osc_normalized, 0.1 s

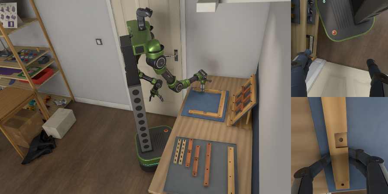R 582 77 815, 1 -3 -100, -51 -86 2, 34, tips 0 -26 145, 12 26 147, -12 26 146. L 90 216 684, 7 -3 -100, -92 39 -7, 126, tips 0 75 145, 12 -74 147, -12 -74 147. Base. Camera -122 -1704 2205, 4 80 -60, 98 -15 -13

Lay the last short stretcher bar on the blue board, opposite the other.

[0.040, -0.025, 0.000, 0.000, 0.000, 0.000, 0.69, 0.000, 0.000, 0.000, 0.000, 0.000, 0.000, 0.000, 0.000, 0.000, 0.000, 0.000, 0.000, 0.000, 0.000, 0.000, -1.00, 0.000, 0.000, 0.000, 0.000, 0.000, 0.000, 0.000, 0.000, 0.000, 0.000, 0.000, 0.000]
